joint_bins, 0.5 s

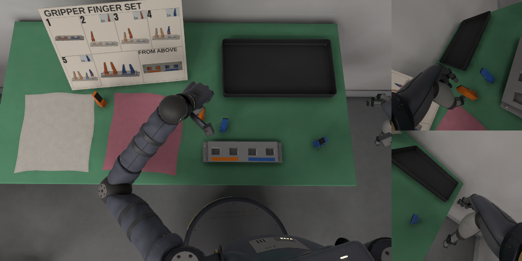R joints 74 85 -50 132 78 -83 46, 430 -330 200, 0 0 -100, 100 0 0, 96, tips 15 -12 123, 21 106 124, 4 106 125, -13 107 122, -28 104 102. L joints 50 39 -33 112 63 -88 8, 532 157 114, 0 -1 -100, -76 65 0, 25, tips 15 -19 124, 15 -74 125, 6 -44 74, -10 -41 66, -21 -39 60. Torso joints 594. Base. Camera 219 197 1040, 25 -2 -97, -6 -100 0

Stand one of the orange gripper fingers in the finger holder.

128 128 128 128 128 128 128 255 128 128 128 128 128 128 128 128 128 128 128 128 128 128 128 119 129 125 128 122 137 126 39 128 123 128 128 132 128 128 128 128 128 128 128 128 128 128 128 128 128 128
